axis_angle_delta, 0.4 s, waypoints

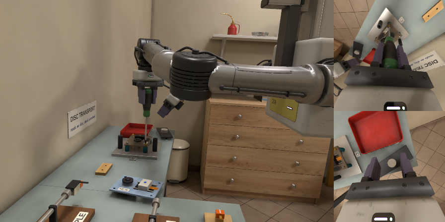R 493 -310 109, 56 -14 -82, -23 -97 0, 50. L 545 -35 207, -1 1 -100, 88 48 0, 29. Base. Camera 461 836 350, 1 -98 -20, -100 -3 5

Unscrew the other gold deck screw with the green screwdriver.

right position: 0.0 0.0 -0.1
left position: 0.0 0.1 0.0; rotation: 0.00 0.00 1.00 53.2; gripper: 0.0
base: 0.0 0.0 0.0
